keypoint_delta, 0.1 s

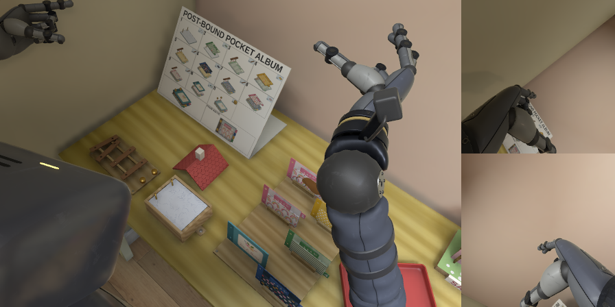R 190 330 445, -27 -8 96, 96 0 28, 96, tips 15 -12 123, 24 105 124, 6 106 125, -10 40 66, -22 39 60. L -312 436 637, 99 2 12, 12 -2 -99, 72, tips 15 12 123, 16 -105 124, 6 -44 75, -10 -40 66, -22 -39 60. Base. Camera 896, 2 80 60, 100 -2 0

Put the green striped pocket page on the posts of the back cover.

R501502508501502499501503499t500500500i500500500m499500500r500500500l500500500 L501504507500499504501500495t500500500i500500500m500500500r500500500l501500500 B500500500
